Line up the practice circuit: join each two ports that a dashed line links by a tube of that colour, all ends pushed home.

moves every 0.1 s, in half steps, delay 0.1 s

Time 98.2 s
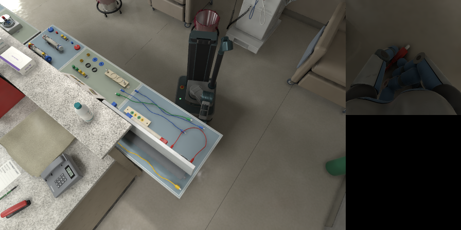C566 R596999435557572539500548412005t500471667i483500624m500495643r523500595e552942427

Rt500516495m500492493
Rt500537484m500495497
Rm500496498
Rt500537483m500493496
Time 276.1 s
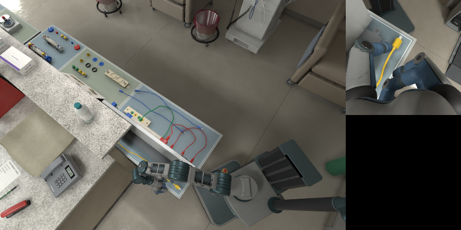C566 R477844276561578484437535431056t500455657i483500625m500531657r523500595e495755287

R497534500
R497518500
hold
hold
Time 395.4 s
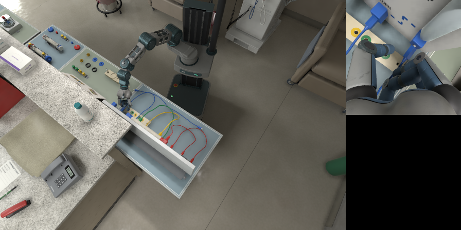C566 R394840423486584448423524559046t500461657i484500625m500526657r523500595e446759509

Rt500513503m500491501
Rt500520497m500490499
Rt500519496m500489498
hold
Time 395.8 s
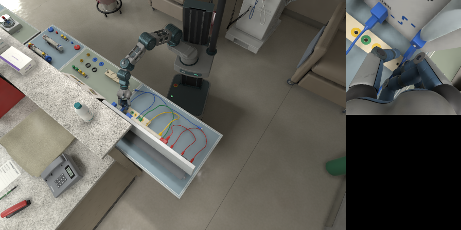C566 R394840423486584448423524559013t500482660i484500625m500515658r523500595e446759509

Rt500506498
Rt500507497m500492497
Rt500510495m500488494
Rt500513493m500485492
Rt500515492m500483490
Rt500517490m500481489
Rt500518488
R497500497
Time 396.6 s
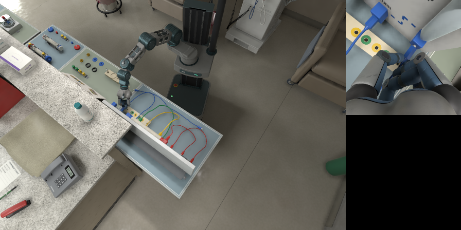C566 R394840423486584448423524559001t500490658i484500625m500511658r523500595e446759509

R496498490
R493496487t500501500m500495498
R492494486t500502500m500491496
R491492484m500487493
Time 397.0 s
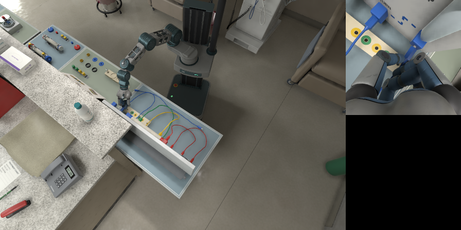C566 R394841423487584448423524559001t500492657i484500625m500512658r523500595e445760508

R489492483t500504499m500484491
R488492481t500505498m500482490
R489494483t500507497m500481489
R489494486
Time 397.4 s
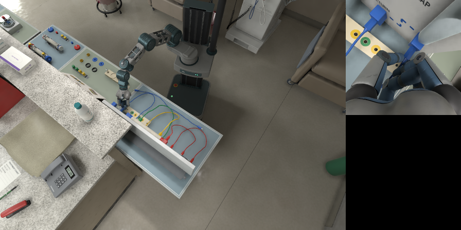C566 R393840422487585448423524559002t500490658i484500625m500511658r523500595e445760507

R486492483
hold
hold
R489494486t500505497m500495497
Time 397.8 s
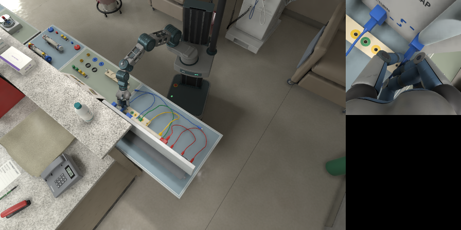C566 R393840422488585449423524559002t500490658i484500625m500510658r523500595e444760506

R493494490t500507495m500492496
R496496493t500509494m500489494
R499496499t500511493m500486492
R500496500t500513492m500483490
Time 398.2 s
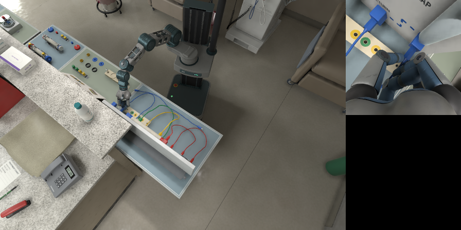C566 R393840422487585448423524559002t500490657i484500625m500511658r523500595e445760507

Rt500514492m500482489
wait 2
Rt500487498m500509500
Rt500488498
Rt500488498
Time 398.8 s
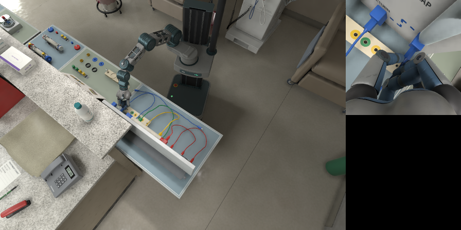C566 R394840422486584448423524559003t500489656i484500625m500511657r523500595e445759507

Rt500484499m500509500
Rt500479502m500509499
Rt500483503m500510500
Rm500508501
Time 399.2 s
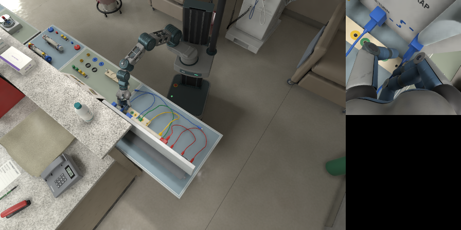C566 R393839422486584447423524559035t500469655i484500625m500522657r523500595e445759507

Rm500505501
hold
hold
hold
Re496478493
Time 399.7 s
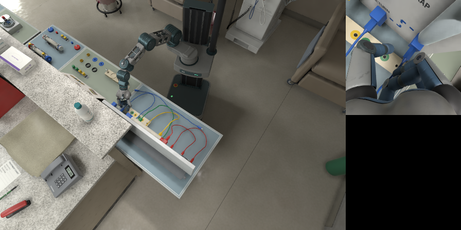C566 R393840422486584448423524559051t500459657i484500625m500530658r523500595e445759507

Re492458486
Re489458483
Re492460483
Re492464483
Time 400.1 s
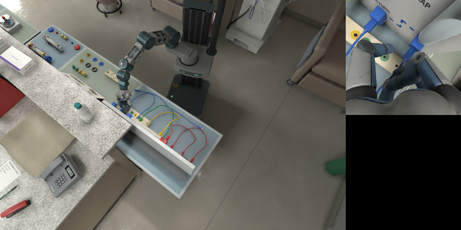C566 R393840422486584447423524559052t500459657i484500625m500530658r523500595e444753505

Re493468481
Re493470481
R500500500e494472479
Re495472477
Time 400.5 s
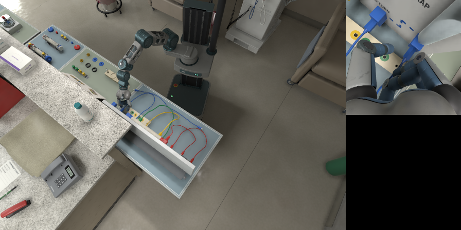C566 R393840422486584447423524559052t500459657i484500625m500530658r523500595e442746501

Re496474476
Re498476477
Re498482477
R500500500e501482477
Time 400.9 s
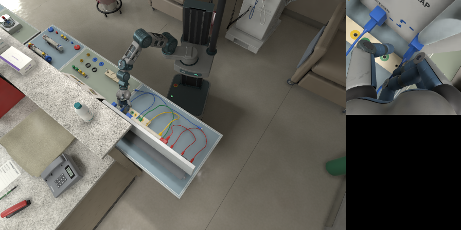C566 R393840422486584447423524559052t500459657i484500625m500530658r523500595e441741497

Re502484476
Re502486476
Re505488476
Re506490478
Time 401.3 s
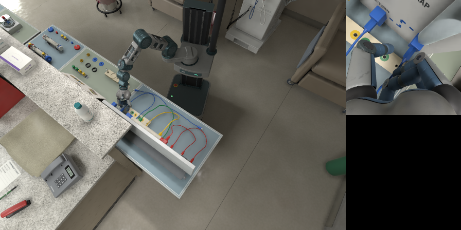C566 R393840422486584447423524559052t500459657i484500625m500530658r523500595e442738492

Re506492478
Re508494479
Re510496479
Re512500478
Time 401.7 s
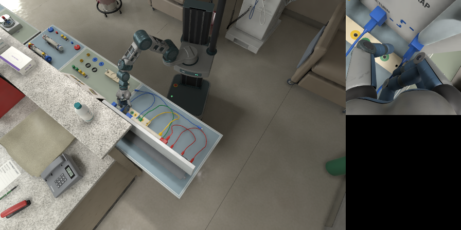C566 R393840422486584447423524559052t500459657i484500625m500530658r523500595e443736488

Re513500479
Re513502479
Re513504482
Re516506482
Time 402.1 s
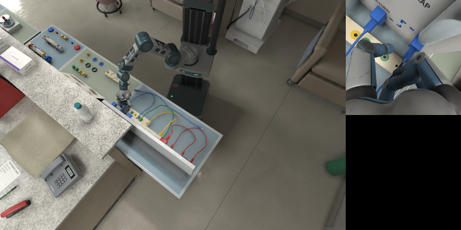C566 R393840422486584447423524559052t500459657i484500625m500530658r523500595e445736483

Re517508484
Re517512484
R503494506
R505478517
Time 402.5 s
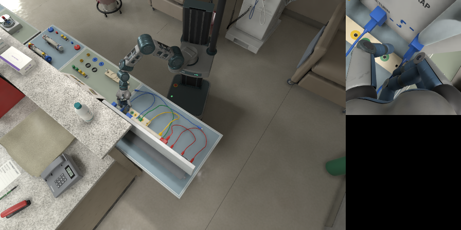C566 R393840422486584447423524559052t500459657i484500625m500530658r523500595e449738480

R513462534
R525452550
R536456562499506501500
R545472573497516500500e560460531
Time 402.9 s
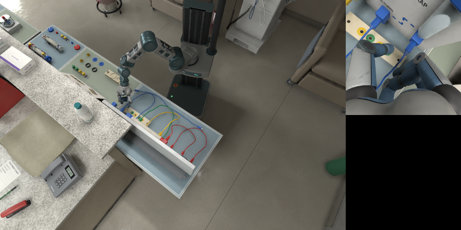C566 R396833428486584447423524559052t500459657i484500625m500530658r523500595e454732484

R547492573494526497500e559468527
R542508565492534497500
R534520556493538498500
R530524552493538498500
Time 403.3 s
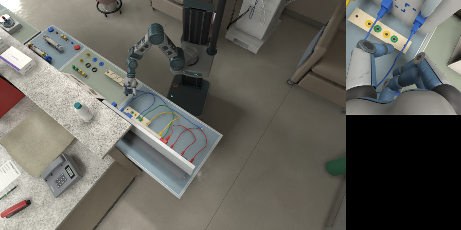C566 R405830443477582447434527570052t500459657i484500625m500530658r523500595e466725490

R528522547492538500500
R528522547492538500500e524498508
R528522547493538498500e525504504
R530522546493538498500e524508505
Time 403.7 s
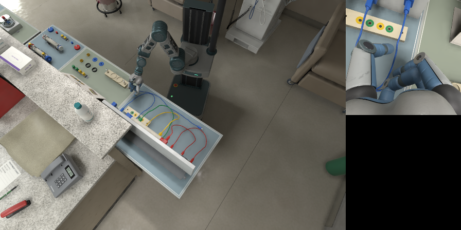C566 R410834453463578450455532584052t500459657i484500625m500530658r523500595e471724493

R528524547492538500500e524510508
R528524547492538500500e522510509
R531522548493538498500e521512510
R528522547493538498500e521514513
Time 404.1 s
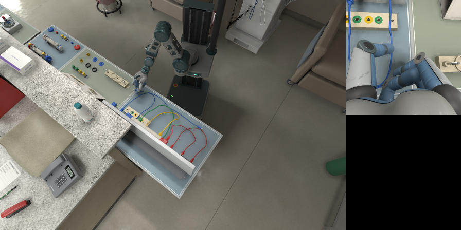C566 R416839463451576457480538590052t500459657i484500625m500530658r523500595e476726494

R527526549490538498500e522518518
R528528547492538500500e522524518
R527532546493536498500e511526520
R523534539493532498500e501524518
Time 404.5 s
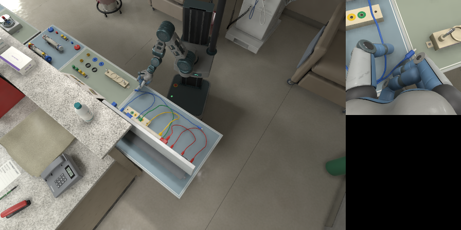C566 R422844473441574467505544590052t500459657i484500625m500530658r523500595e480729498

R515534527496524498500e494526514
R509532516499514501500e496528507
R504526507500506500500e498524504
R501514504
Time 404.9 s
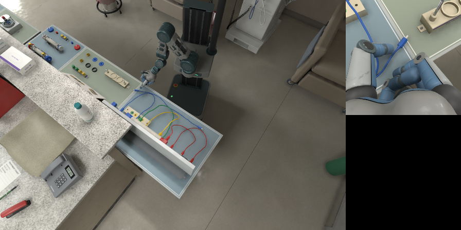C566 R425851480436573475520547586052t500459657i484500625m500530658r523500595e480735502

hold
R500500500
hold
Rt500502501m500492500
Rm500488499
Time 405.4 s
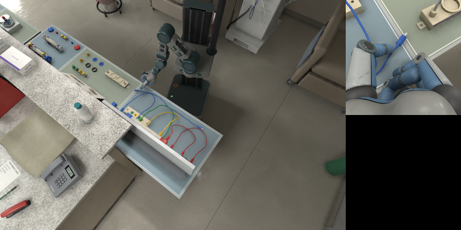C566 R425853480436573475521547586052t500459657i484500625m500530658r523500595e479737502

Rt500501500m500482493
Rm500481492
Rm500482491
Rm500485493
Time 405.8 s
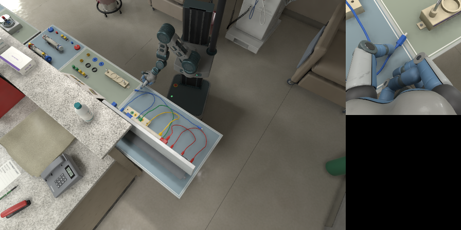C566 R425853480436573475521547586034t500461658i484500625m500514653r523500595e479737502

Rm500486492
Rm500487493
hold
hold
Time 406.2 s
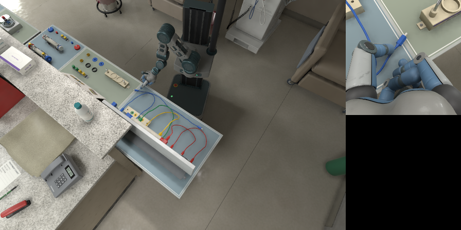C566 R425853480436573475521547586017t500461657i484500625m500497645r523500595e479737502

R482506495e493506490
R466512491500498500500e489512483
R455516487e478520485
R454518489500498500500e468518486
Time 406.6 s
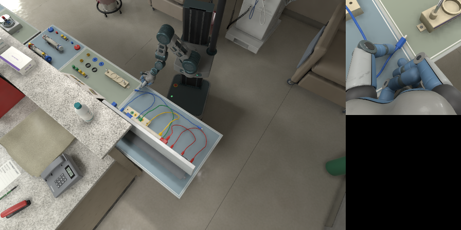C566 R422854479437573475521547586016t500461657i484500625m500496645r523500595e478738500

R461524490500498500500m500496496
R473530492
R489528497
R496520501
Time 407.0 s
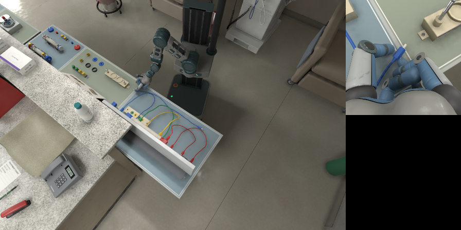C566 R414859477437573474519547586016t500461657i484500625m500496645r523500595e471743499

R499510501
hold
hold
hold
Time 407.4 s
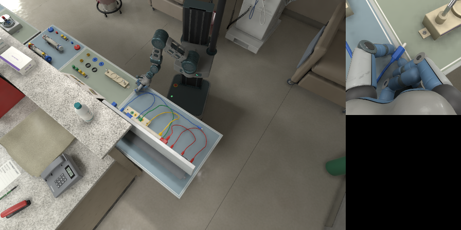C566 R413862477437573474519547586016t500461657i484500625m500496644r523500595e469746499

Rt500514503
Rt500512504
Rt500513503
Rt500513502
Rt500515500m500495496
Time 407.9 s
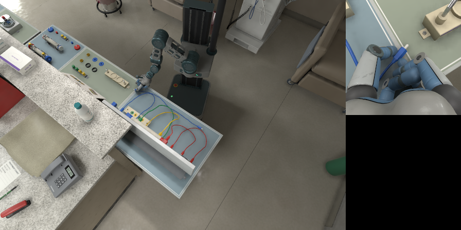C566 R413862477437573474519547586007t500469662i484500625m500496645r523500595e469746499

Rt500519498m500493494
Rt500520495m500489491
Rm500486488
Rt500518494m500486488
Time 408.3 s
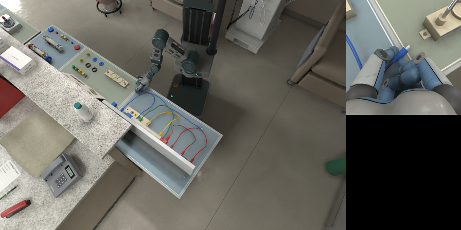C566 R413861477436572473519548586004t500473666i484500624m500496644r523500595e470745499

Rm500486487
hold
hold
R499496501
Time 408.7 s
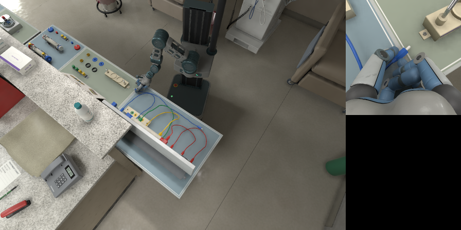C566 R413861477436572473519548586003t500473666i483500624m500495644r523500595e470745499

R496482498500500500500
R492468494
R490460495
R483452502501500501500
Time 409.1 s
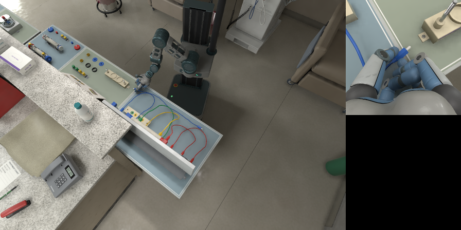C566 R412858476436572473519548586003t500473666i483500624m500496644r523500595e471743498

R478446512506500503500
R470442523507500504500
R462440536508500506500
R452436548510500507500
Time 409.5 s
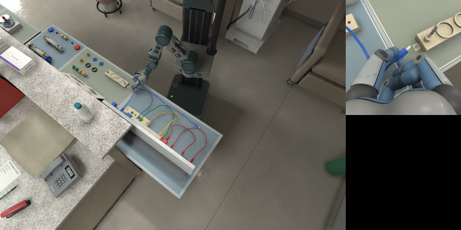C566 R408847478435572475518546587003t500473666i483500624m500496644r523500595e477735496

R450434552514500509500
R449432554514500509500
R450432552512502510500
R449432554512502513500
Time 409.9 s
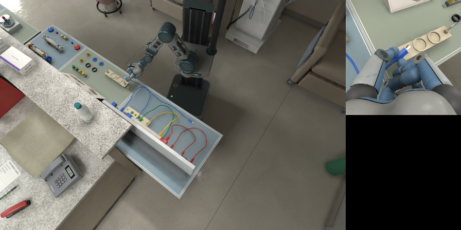C566 R398834489431570481515539591003t500473666i483500624m500496644r523500595e482729496

R449432551512502513500
R452430548512504513500
R456424544511504514500
R464416534509500516500
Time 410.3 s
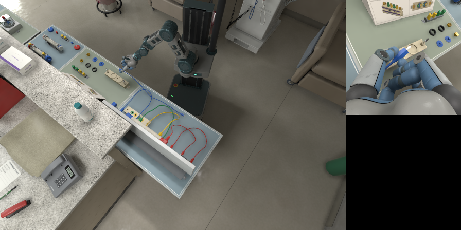C566 R387819500425565488514533594003t500473666i483500624m500496644r523500595e485726496

R470410526509498516500
R478406518509496516500
R483402508508496514500
R486402505508494514500
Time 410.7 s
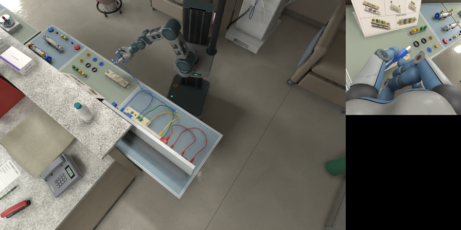C566 R380800505418557492509527596003t500473666i483500624m500496644r523500595e490723495

R486402502508494514500
R487402504507494516500
R489402503507494516500
R489402503507494516500
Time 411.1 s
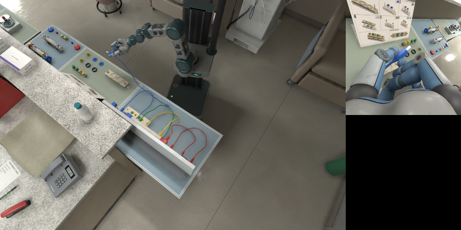C566 R377780506413548491503523597003t500473666i483500624m500496644r523500595e496720492

R487402501508494517500
R487402495508494517500
R489402488507492519500
R491406479505490517500
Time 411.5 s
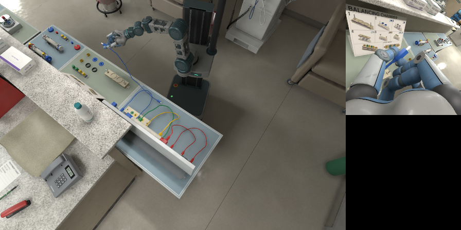C566 R375759506408538490496517598003t500473666i483500624m500496644r523500595e500719490

R491408470505486517500
R493410460505484517500
R494412456505484517500
R494416450504484518500
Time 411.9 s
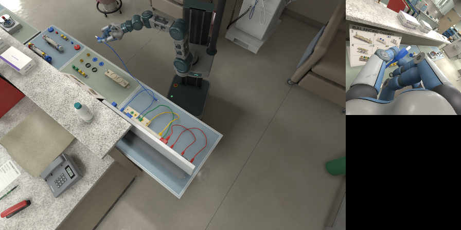C566 R373739500405528483486512598003t500473666i483500624m500496644r523500595e501718490

R493418449504484518500
R493416449502484520500
R494416450502484520500
R494418447501482521500
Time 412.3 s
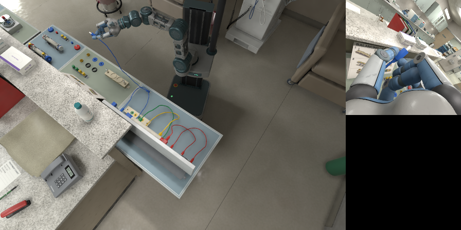C566 R372721489405516473474507596003t500473666i483500624m500496644r523500595e500718490

R493420443501482521500
R492426439498482521500
R492432430498480521500
R492440425497478520500
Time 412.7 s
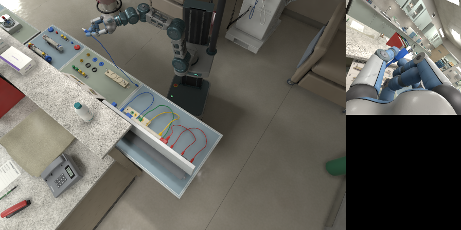C566 R371704477408503461461502592003t500473666i483500624m500496644r523500595e496719491

R491448421494478517500
R491454421492478515500
R491458423491480517500
R492464433492482515500
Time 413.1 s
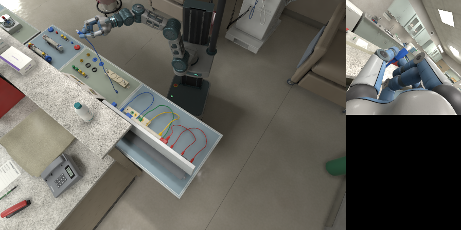C566 R369693461415490448447500585003t500473666i483500624m500496644r523500595e489720492

R495468442491484514500
R496472452491488511500e469514493
R495476460494490508500
R498482469496492507500
